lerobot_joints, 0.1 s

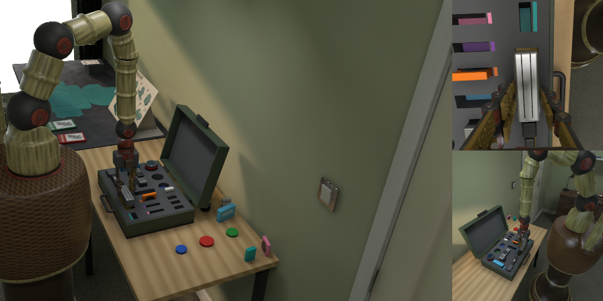R joints -14 26 43 111 25 0 85, 389 91 118, -1 0 -100, -99 11 1, 35. Torso joints 438. Base. Camera -273 -1370 1209, 54 69 -48, 82 -57 10
{"j1.pos": -14.0, "j2.pos": 26.2, "j3.pos": 42.9, "j4.pos": 110.6, "j5.pos": 25.0, "j6.pos": 0.4, "j7.pos": 85.5, "grip.pos": 27, "t1.pos": 437.7, "forward.pos": 0.0, "left.pos": 0.0, "turn_left.pos": 0.0}

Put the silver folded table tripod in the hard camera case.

{"j1.pos": -13.8, "j2.pos": 25.7, "j3.pos": 43.6, "j4.pos": 110.3, "j5.pos": 25.0, "j6.pos": 0.5, "j7.pos": 85.3, "grip.pos": 21, "t1.pos": 437.7, "forward.pos": 0.0, "left.pos": 0.2, "turn_left.pos": 0.0}
